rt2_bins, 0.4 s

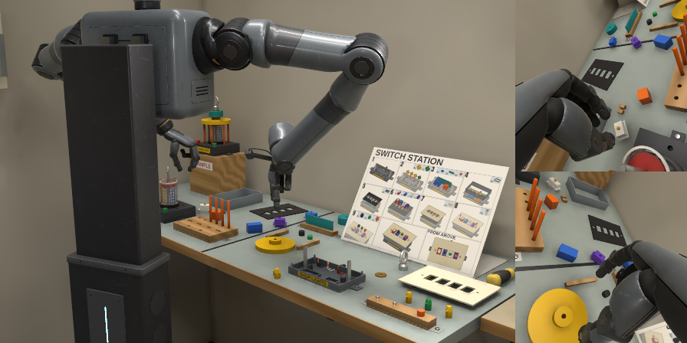R 340 -209 141, 0 0 -100, 93 37 0, 46, tips 16 4 123, 27 88 125, 6 44 75, -13 40 66. L 519 204 169, 2 -2 -100, -46 89 -2, 17, tips 17 -30 123, 25 -64 124, 6 -64 125, -13 -40 67. Base. Camera -1152 -834 581, 89 41 -21, 42 -91 -1

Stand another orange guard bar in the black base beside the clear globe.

0 128 128 128 128 128 128 133 128 128 128 128 128 128 128 128 128 128 128 128 104 75 125 128 131 182 208 128 128 128 128 128 128 128 128 128 128 128 128 128 128 128
